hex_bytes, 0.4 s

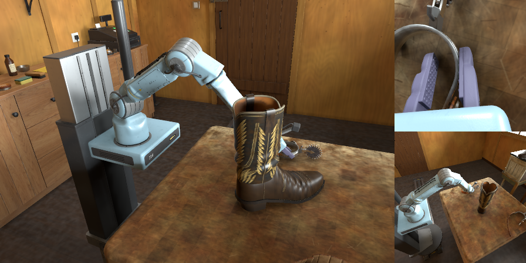R 314 583 910, 72 70 2, 3 0 -100, 26. Base. Camera 605, -2 46 89, 100 5 0

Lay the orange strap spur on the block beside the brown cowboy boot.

8C582373B800800800A2B800800800
